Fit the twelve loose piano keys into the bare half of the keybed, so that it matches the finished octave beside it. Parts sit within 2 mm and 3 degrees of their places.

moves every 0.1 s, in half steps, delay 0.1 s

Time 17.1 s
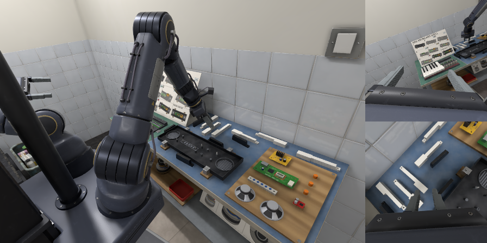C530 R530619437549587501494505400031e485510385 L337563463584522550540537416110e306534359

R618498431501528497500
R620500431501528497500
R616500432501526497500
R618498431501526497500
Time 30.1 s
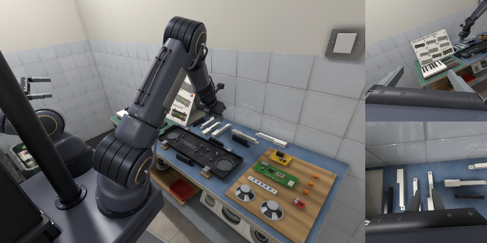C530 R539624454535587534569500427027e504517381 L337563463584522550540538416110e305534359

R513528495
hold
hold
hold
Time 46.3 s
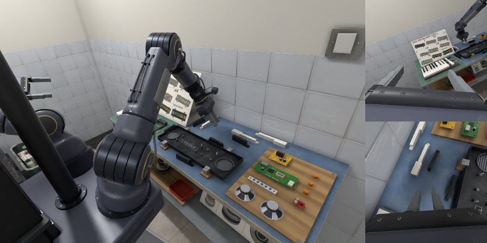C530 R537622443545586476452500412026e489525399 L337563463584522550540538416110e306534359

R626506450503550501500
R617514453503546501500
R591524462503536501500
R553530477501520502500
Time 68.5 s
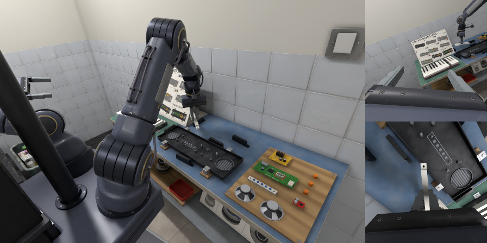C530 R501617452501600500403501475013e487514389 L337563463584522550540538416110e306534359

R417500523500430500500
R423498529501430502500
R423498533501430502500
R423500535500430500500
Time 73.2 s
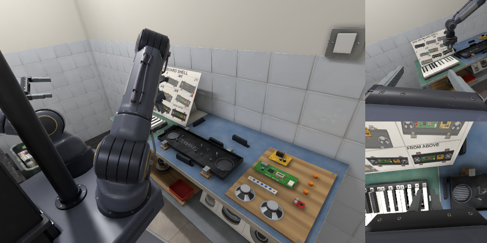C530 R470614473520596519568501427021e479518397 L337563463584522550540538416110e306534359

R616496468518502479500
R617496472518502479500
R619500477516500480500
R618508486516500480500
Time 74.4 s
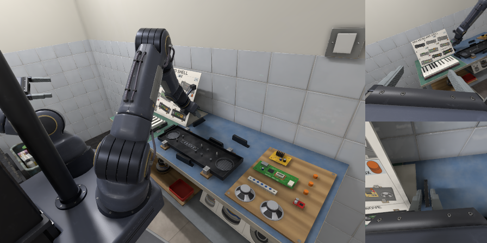C530 R509625475545580540567500426021e478520399 L337563463584522550540538416110e306534359

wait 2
R500502500500500500504
R503506501
R504510501
R504510501
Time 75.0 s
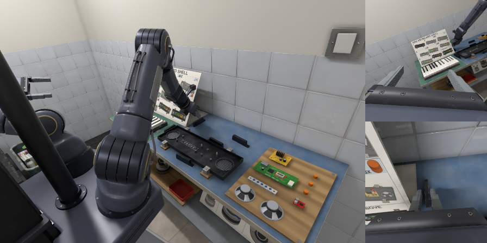C530 R509626475545580540567500426025e478521400 L337563463584522550540538416110e306534359

R505508502
R505508502
R504510501
R504510501
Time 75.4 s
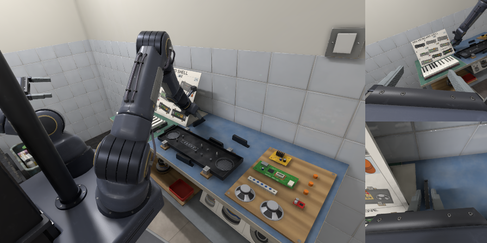C530 R510628476545580540567500426025e478522401 L337563463584522550540538416110e306534359

R504510501
R504510501
R502510499
R502510499
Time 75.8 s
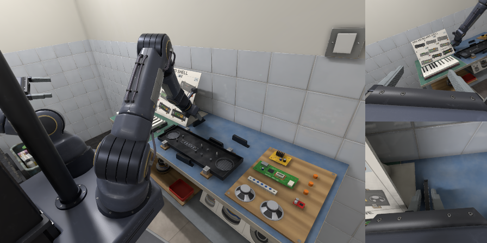C530 R511630476545580540567500426025e478524402 L337563463584522550540538416110e306534359

R502508499
R502506499
hold
hold
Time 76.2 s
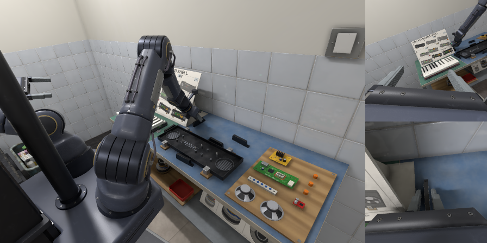C530 R511632477545580540567500426025e477525403 L337563463584522550540538416110e306534359

R501498497500500500476
hold
hold
hold
hold
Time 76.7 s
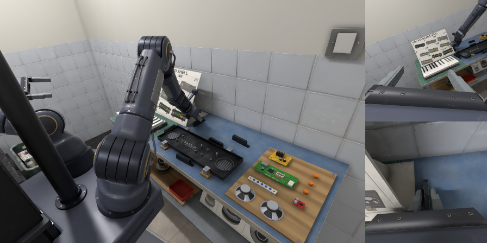C530 R511632477545580540567500426012e477525403 L337563463584522550540538416110e306534359

hold
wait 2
R499470498
R498440494
R490418472
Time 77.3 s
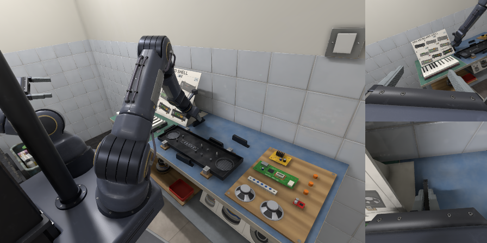C530 R511628477545580540567500426011e479522400 L337563463584522550540537416110e306534359

R476420445
R448438423500498500500
R422464417
R394486446
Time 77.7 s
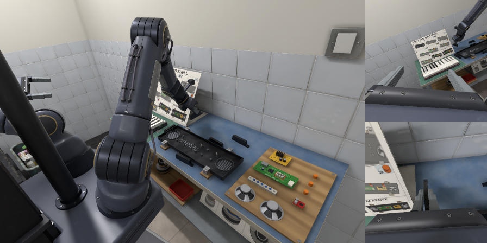C530 R501614463544580541568500426011e473508388 L337563463584522550540538416110e306534359

R378496492
R369502531
R377500554
R381500567
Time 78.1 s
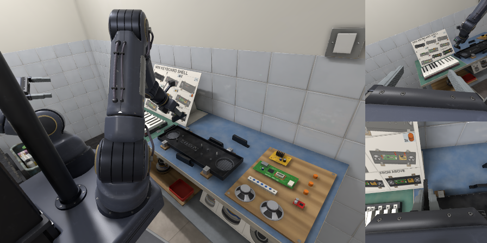C530 R476613467545580540567499426011e461509391 L336563463584522550540537416110e306534359

R385500572501498502500
R387500576
R385498578
R391500576502498499500
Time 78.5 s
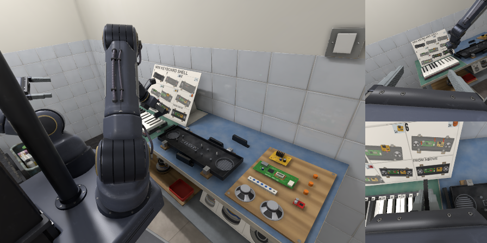C530 R452613483544580540568500426011e451519401 L337563463584522550540538416110e306534359

R390504574
R409518561
R427530547
R461532526
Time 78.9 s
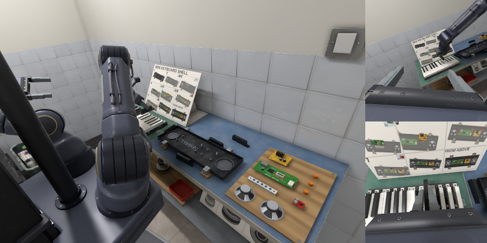C530 R434616495544580541568499427011e439535409 L337563463584522550540538416110e306534359

R486522509
hold
hold
R502498499
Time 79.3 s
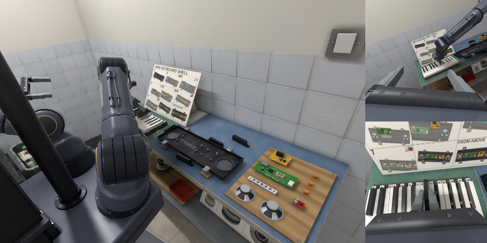C530 R431620497544580541568500427011e437538410 L337563463584522550540538416110e306534359

hold
R501500497
R503502497
R503506497
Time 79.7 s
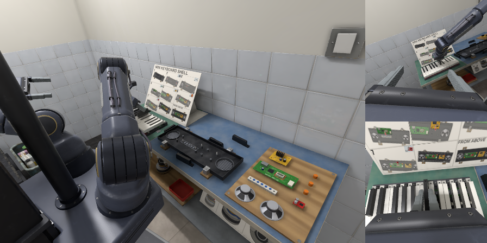C530 R431620497544580541568500427011e437539411 L337563463584522550540538416110e306534359

R503510497501500502500
R501512497
R501512497
R499510498
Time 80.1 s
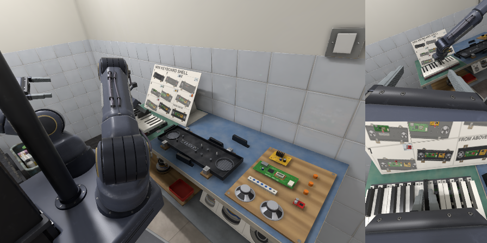C530 R431623497543580541568501427011e437539411 L337563463584522550540538416110e306534359

R501510497
R502510499
R501512497
R499510498
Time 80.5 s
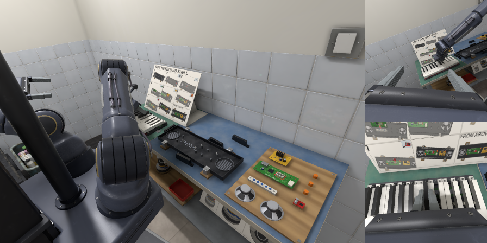C530 R431625497543580541568501427011e437541412 L337563463584522550540538416110e306534359

R501508497500500500510
R501504497500500500505
R501502497
hold
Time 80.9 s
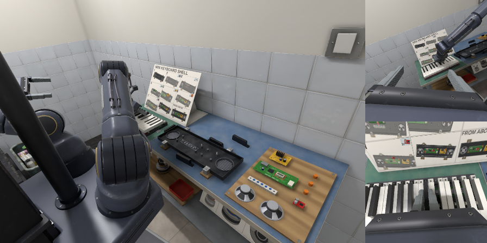C530 R431627497543580541568501427018e437542412 L337563463584522550540538416110e306534359

hold
hold
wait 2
R501478497
R507458495
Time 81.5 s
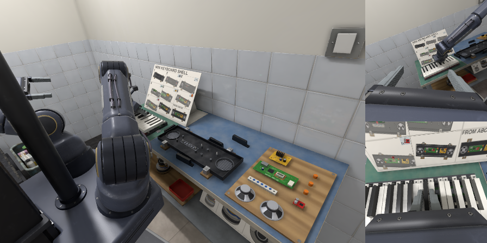C530 R431627497543580541568500427016e437541412 L337563463584522550540538416110e306534359

R537452479
R574466457500502500540
R604480440500504500540
R612492433498502501540
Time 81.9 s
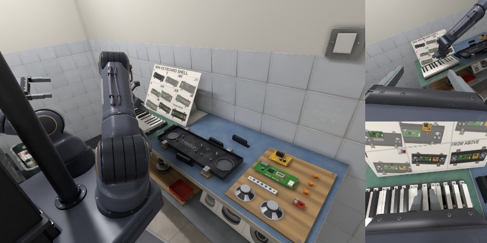C530 R441619492544580541568501427016e445528407 L337563463584522550540538416110e306534359

R619498429498502501540
R621500428498504501540
R619500429500504500540
R618498431500504500526
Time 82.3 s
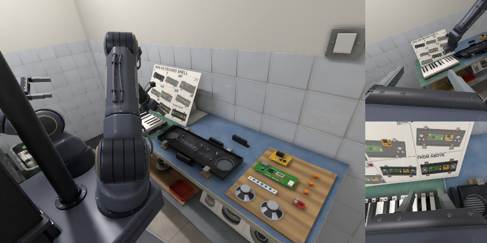C530 R465619477544580540567501425071e457516399 L337563463584522550540538416110e306534359

R618498431498504501500
R620498431498504501500
R619500429
R621500428500504500500
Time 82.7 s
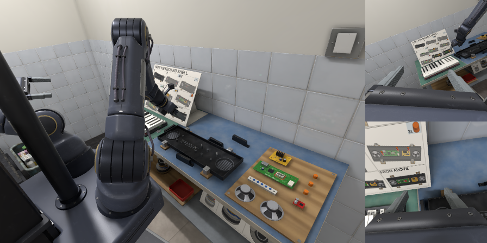C530 R489619464545581539565501424089e468509391 L337563463584522550540538416110e306534359

R618500431
R620498431498504501500
R619498429498504501500
R620498431500504500500
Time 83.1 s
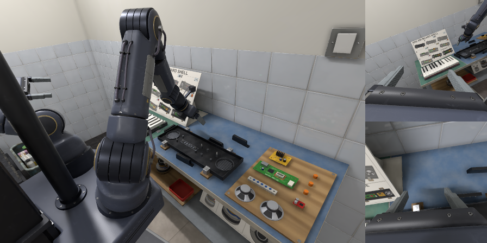C530 R513619449545581537563500422089e478506384 L337563463584522550540538416110e306534359

R619500429500504500500
R616500432
R619506429500504500500
R610516434
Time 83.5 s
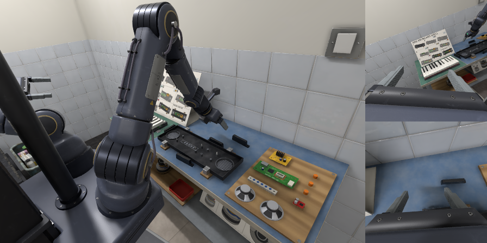C530 R538619435546581536562500421089e489506377 L337563463584522550540538416110e305534359

R582528450498502501500
R553532469500502500500
R521524488
hold
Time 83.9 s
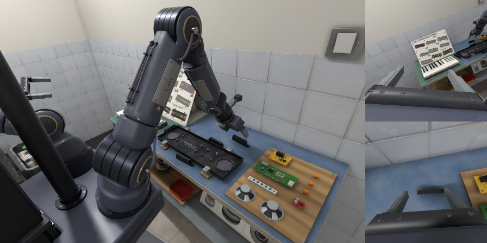C530 R553625426546582535560500420089e502511372 L337563463584522550540538416110e306534359

hold
R500498500
R502502499
R508516504
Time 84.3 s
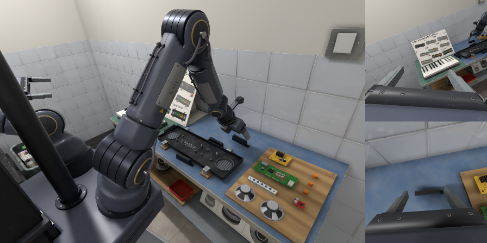C530 R553625426546581535560500420089e502511372 L337563463584522550540538416110e306534359

R513530506
R512536504
R507532502
R502522499
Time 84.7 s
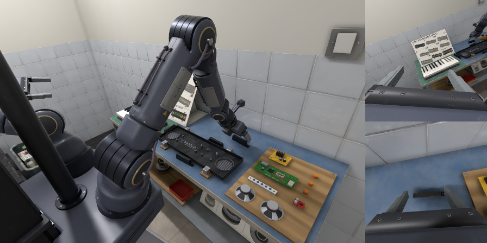C530 R555631428546581535560500420089e508516373 L337563463584522550540538416110e306534359

R500514500500498500460
R500506500500498500460
R499502498500500500460
R499498498
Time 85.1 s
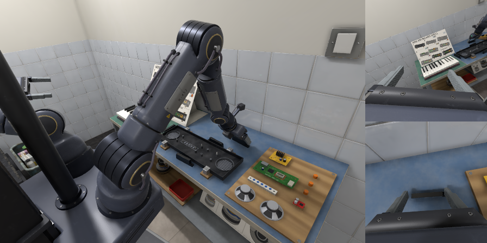C530 R555634428546582535561500420089e510518373 L337563463584522550540538416110e306534359

R499498498500500500460
R499498498500500500490
R501496497500500500490
R499480498500500500490
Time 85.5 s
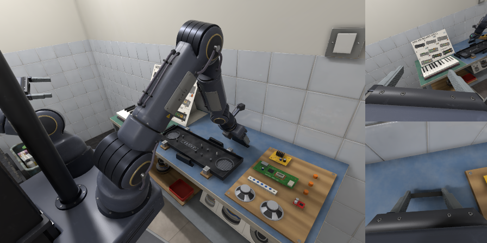C530 R555634428546581535560500420076e510517373 L337563463584522550540538416110e306534359

R496460501500498500500
R475438513500490500500
R450428526500480500500
R417436546500466500500
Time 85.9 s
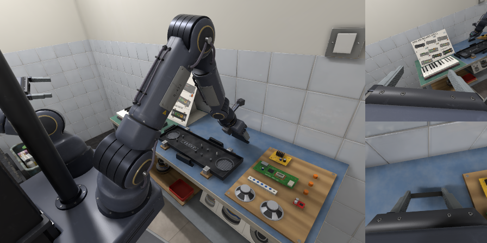C530 R552625430544582537564500423076e498509374 L337563463584522550540538416110e306534359

R391462559500456500500
R376484569500450500500
R371496568500450500500
R370498571500448500500
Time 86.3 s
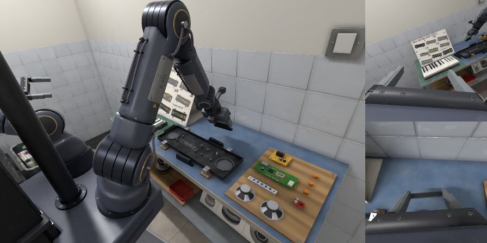C530 R529617442531582549585500447076e491505374 L337563463584522550540538416110e306534359

R373500568500450500500
R371498568501450502500
R369500567501448502500
R370498564501448502500
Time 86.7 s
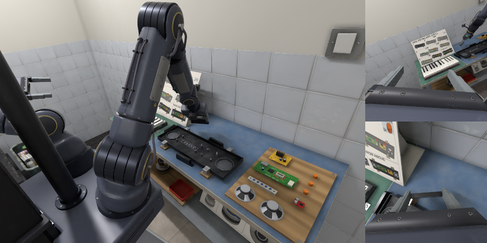C530 R503617457512582556598500480076e485506380 L337563463584522550540538416110e306534359

R372498564501448502500
R368498565501448502500e454516544
R370498564502450499500
R372498564502450499500
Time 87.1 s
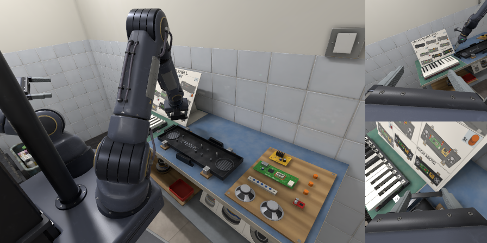C530 R476618470490582557599500517076e474509389 L337563463584522550540538416110e306534359

R373498561501450502500
R372498559501450502500
R376500558501450502500
R389508552500454500500
